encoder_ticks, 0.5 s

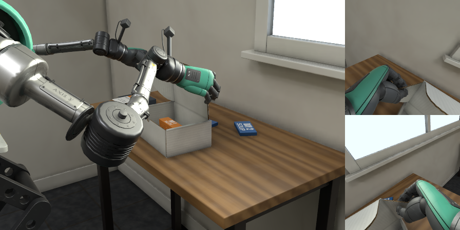R joints 49 42 -49 108 10 -69 123, 629 -147 987, 61 50 -62, 63 -78 0, 5, tips 15 34 124, 21 52 125, 4 56 126, -13 60 122, -31 54 109. L joints 59 49 -60 105 19 -57 124, 644 155 988, 55 -56 -62, -71 -70 0, 0, tips 15 -39 125, 21 -52 125, 4 -54 125, -12 -56 121, -28 -51 109. Torso joints 265. Base. Camera -54 -1026 1298, 51 79 -33, 84 -55 -2
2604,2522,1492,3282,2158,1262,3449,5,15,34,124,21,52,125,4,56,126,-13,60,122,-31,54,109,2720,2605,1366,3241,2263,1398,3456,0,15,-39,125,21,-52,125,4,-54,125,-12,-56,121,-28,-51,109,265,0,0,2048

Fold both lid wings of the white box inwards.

2616,2338,1420,3242,1925,988,3641,0,16,43,121,20,46,122,4,51,124,-13,58,121,-28,53,109,2695,2441,1334,3257,2027,1079,3680,0,17,-48,122,21,-46,123,4,-51,123,-12,-55,121,-28,-51,109,265,0,0,2048
